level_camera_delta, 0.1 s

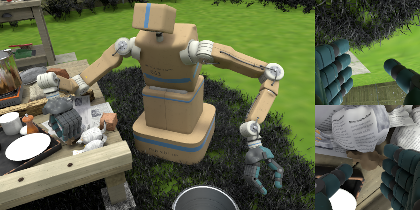R -505 731 1015, 15 96 -25, 88 -24 -40, 57, tips 0 -43 180, 43 40 184, 14 40 184, -14 40 184, -43 40 184. L 441 946 815, 20 73 -65, 98 -10 18, 63, tips 0 46 181, 43 -43 183, 14 -43 183, -14 -43 183, -43 -43 183. Camera 1217, -4 51 86, 100 7 0

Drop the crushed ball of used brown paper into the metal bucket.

R502517496500500500499t500500500i500500500m500500500r500500500l500500500 L500500500500500500501t500501500i500500500m500500500r500500500l500500500
